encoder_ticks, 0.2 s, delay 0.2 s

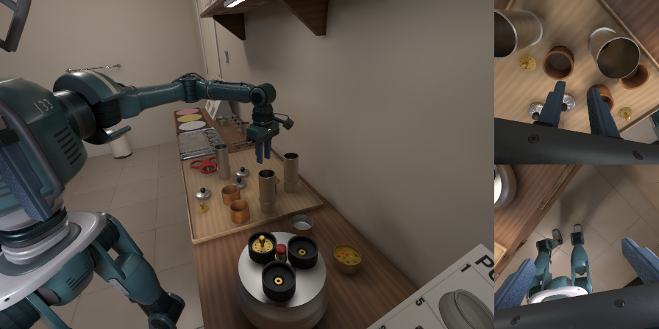R joints 129 47 -96 109 -57 103 -116, 369 -188 1244, 0 0 -100, 0 -100 0, 110. L joints 77 76 -78 95 87 -92 -6, 423 451 1004, -4 2 -100, -43 -90 0, 30. Torso joints 460. Base. Camera 613 -223 1364, -31 82 -48, 95 31 -8
3511,2581,961,3284,1395,3219,731,110,2921,2914,1155,3132,3033,1006,1974,30,460,0,0,2048

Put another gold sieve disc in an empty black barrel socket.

3511,2580,961,3284,1394,3219,731,110,2861,2933,1155,2942,3041,1099,1746,30,460,0,0,2048
